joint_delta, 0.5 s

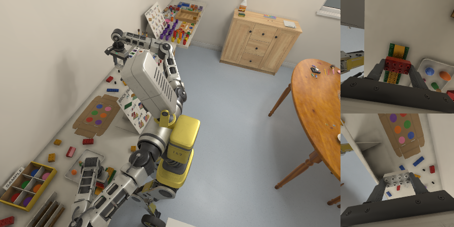R joints 130 49 -121 72 -67 99 -65, 490 -369 1123, 0 0 -100, 99 -13 0, 62. L joints 74 77 -98 137 70 -77 -24, 278 270 847, 0 0 -100, 100 6 0, 62. Torso joints 399. Base. Camera -122 568 1892, 16 -65 -74, -93 -34 10

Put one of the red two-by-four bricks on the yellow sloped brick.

R500500500500500500500490 L487492495495486511511490 B500500500
